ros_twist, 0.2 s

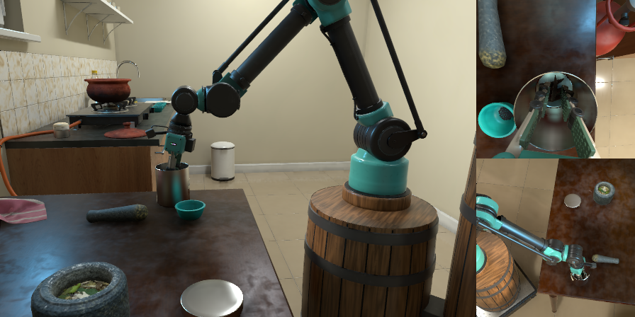R 666 392 51, 17 11 -98, 50 -87 0, 21. Camera -112 1059 385, 60 -76 -24, -78 -62 0

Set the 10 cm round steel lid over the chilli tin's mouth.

twist: {linear: {x: -0.001, y: 0.001, z: 0.117}, angular: {x: 0.00, y: 0.00, z: 0.00}}
gripper: {position: 0.021}
